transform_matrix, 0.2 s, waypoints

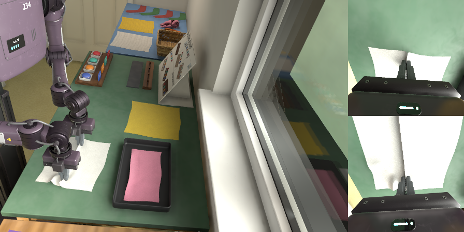R 313 -127 13, 0 0 -100, 97 22 0, 2. L 273 48 13, 0 0 -100, 98 22 0, 2. Base. Camera 738 -670 846, -11 78 -61, 95 26 16
right matrix: -0.223 0.975 0.002 0.313 0.975 0.223 0.001 -0.127 0.000 0.003 -1.000 0.013; gripper: 0.002
left matrix: -0.220 0.975 0.000 0.273 0.975 0.220 -0.004 0.048 -0.004 -0.001 -1.000 0.013; gripper: 0.002
base: 0.000 0.000 0.000

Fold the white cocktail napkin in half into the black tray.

right matrix: -0.220 0.975 -0.001 0.313 0.975 0.220 -0.003 -0.128 -0.003 -0.002 -1.000 0.023; gripper: 0.000
left matrix: -0.220 0.976 -0.002 0.274 0.976 0.220 -0.004 0.048 -0.004 -0.003 -1.000 0.023; gripper: 0.000
